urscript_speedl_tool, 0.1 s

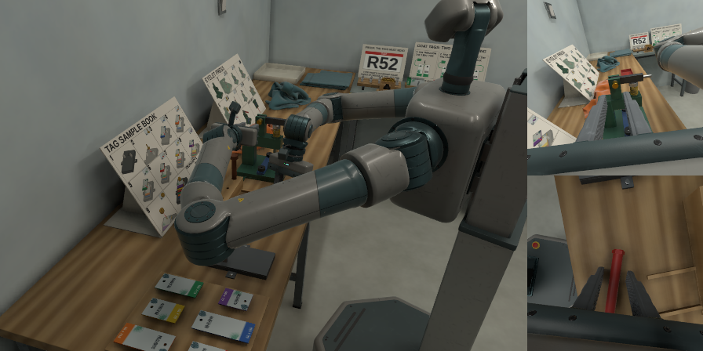R 74 726 1025, -15 97 -21, -82 0 57, 43. L -31 520 1178, 27 25 93, 96 0 -28, 32. Base. Camera 751, 1 51 86, 100 -3 0

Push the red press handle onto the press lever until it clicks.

speedl(in_tool([0.000, 0.000, 0.000, 0.04, -0.03, -0.01]), a=5) # right
rq_move(250) # right
speedl(in_tool([0.000, 0.000, 0.000, 0.00, 0.00, 0.00]), a=5) # left
rq_move(192) # left
set_base([0.000, 0.000, 0.00])
